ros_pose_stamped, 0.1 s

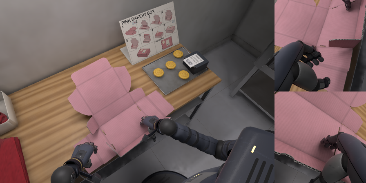R 409 -64 830, -11 8 -99, 99 1 -11, 96, tips 15 -9 124, 21 106 124, 4 105 126, -13 107 121, -28 104 102. L 421 238 919, 0 0 -100, -72 69 0, 39, tips 15 -20 125, 21 -74 125, 4 -74 125, -12 -74 122, -27 -77 109. Base. Camera 173 154 1728, 45 -29 -84, -54 -84 0
right_pose: {position: {x: 0.4092, y: -0.0639, z: 0.8296}, orientation: {x: -0.702, y: -0.709, z: 0.009, w: 0.066}}
right_gripper: {position: 0.0960}
right_thumb: {thumb_x: 0.0147, thumb_y: -0.0094, thumb_z: 0.1237}
right_index: {index_x: 0.0209, index_y: 0.1057, index_z: 0.1241}
right_middle: {middle_x: 0.0041, middle_y: 0.1046, middle_z: 0.1257}
right_ring: {ring_x: -0.0128, ring_y: 0.1069, ring_z: 0.1214}
right_little: {little_x: -0.0281, little_y: 0.1044, little_z: 0.1022}
left_pose: {position: {x: 0.4208, y: 0.2376, z: 0.9193}, orientation: {x: -0.394, y: 0.919, z: -0.001, w: 0.001}}
left_gripper: {position: 0.0386}
left_thumb: {thumb_x: 0.0155, thumb_y: -0.0201, thumb_z: 0.1248}
left_index: {index_x: 0.0209, index_y: -0.0738, index_z: 0.1254}
left_middle: {middle_x: 0.0042, middle_y: -0.0735, middle_z: 0.1254}
left_ring: {ring_x: -0.0125, ring_y: -0.0744, ring_z: 0.1216}
left_little: {little_x: -0.0273, little_y: -0.0767, little_z: 0.1092}
base: {forward: 0.0000, left: 0.0000, turn_left: 0.000}

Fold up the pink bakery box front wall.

right_pose: {position: {x: 0.4102, y: -0.0643, z: 0.8185}, orientation: {x: -0.703, y: -0.708, z: 0.009, w: 0.066}}
right_gripper: {position: 0.0954}
right_thumb: {thumb_x: 0.0157, thumb_y: -0.0124, thumb_z: 0.1227}
right_index: {index_x: 0.0212, index_y: 0.1058, index_z: 0.1239}
right_middle: {middle_x: 0.0041, middle_y: 0.1058, middle_z: 0.1255}
right_ring: {ring_x: -0.0128, ring_y: 0.1068, ring_z: 0.1214}
right_little: {little_x: -0.0279, little_y: 0.1045, little_z: 0.1022}
left_pose: {position: {x: 0.4210, y: 0.2377, z: 0.9188}, orientation: {x: -0.394, y: 0.919, z: -0.001, w: 0.001}}
left_gripper: {position: 0.0385}
left_thumb: {thumb_x: 0.0161, thumb_y: -0.0201, thumb_z: 0.1248}
left_index: {index_x: 0.0210, index_y: -0.0736, index_z: 0.1262}
left_ring: {ring_x: -0.0125, ring_y: -0.0740, ring_z: 0.1215}
left_little: {little_x: -0.0272, little_y: -0.0765, little_z: 0.1092}
base: {forward: -0.0001, left: 0.0000, turn_left: 0.000}
